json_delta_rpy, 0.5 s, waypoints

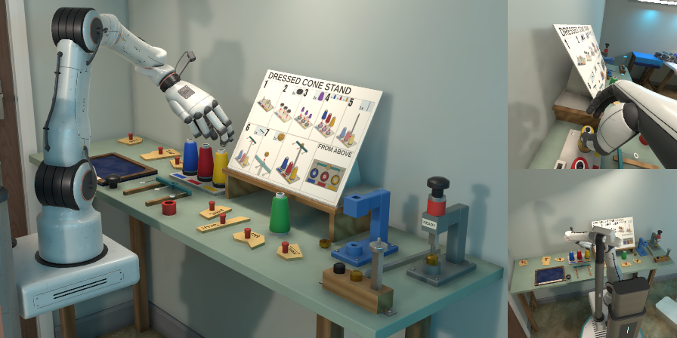R 592 116 963, 46 -9 -88, -10 -99 4, 46, tips 21 33 176, 34 100 178, 9 100 178, -14 57 94, -30 56 85. Base. Camera -618 -1506 1490, 61 74 -30, 77 -64 0

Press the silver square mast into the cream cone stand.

{"arm": {"position": {"x": -29.1, "y": 0.1, "z": 15.0}, "rotation": {"roll": -0.1, "pitch": -0.1, "yaw": 0.0}, "grip": 0.33, "thumb": {"thumb_x": 0.2, "thumb_y": -0.1, "thumb_z": 0.1}, "index": {"index_x": 0.0, "index_y": 0.1, "index_z": 0.0}, "middle": {"middle_x": 0.0, "middle_y": 0.1, "middle_z": 0.0}, "ring": {"ring_x": -0.1, "ring_y": -0.3, "ring_z": -0.6}, "little": {"little_x": 0.2, "little_y": 0.0, "little_z": 0.1}}, "base": {"forward": 0.0, "left": 0.3, "turn_left": 0.0}}
